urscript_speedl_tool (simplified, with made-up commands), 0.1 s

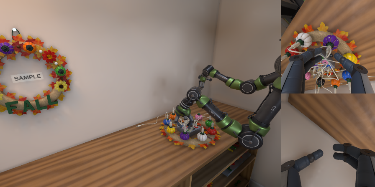R 590 434 1447, -15 96 23, -23 19 -95, 22, tips 0 -20 129, 12 19 130, -12 19 130. L 269 499 833, 19 97 13, -97 16 17, 30, tips 0 24 146, 12 -24 147, -12 -23 146. Base. Camera 630, -1 31 95, 100 3 0

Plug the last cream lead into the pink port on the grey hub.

right: speedl(in_tool([0.000, 0.000, 0.000, 0.00, 0.00, 0.00]), a=5)
right: rq_move(210)
right: set_thumb([0.000, 0.000, 0.000])
right: set_index([0.000, 0.000, 0.000])
right: set_middle([0.000, 0.000, 0.000])
left: speedl(in_tool([-0.005, -0.006, -0.022, 0.00, 0.00, 0.00]), a=5)
left: rq_move(194)
left: set_thumb([0.000, 0.000, 0.000])
left: set_index([0.000, 0.017, 0.003])
left: set_middle([0.000, 0.000, 0.000])
set_base([0.000, 0.000, 0.00])
